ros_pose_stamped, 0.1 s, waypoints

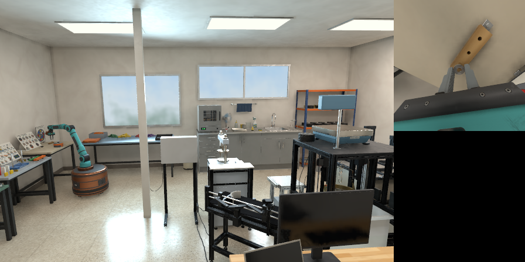R 668 -579 81, 0 0 -100, 84 55 -1, 25. Base. Camera -508 4426 897, -33 -93 -16, -94 33 -1
pose: {position: {x: 0.6681, y: -0.5789, z: 0.0810}, orientation: {x: -0.476, y: -0.880, z: 0.003, w: 0.001}}
gripper: {position: 0.0252}
base: {forward: 0.0000, left: 0.0000, turn_left: 0.000}

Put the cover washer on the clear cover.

pose: {position: {x: 0.6228, y: -0.4828, z: 0.1134}, orientation: {x: -0.476, y: -0.880, z: -0.001, w: 0.000}}
gripper: {position: 0.0196}
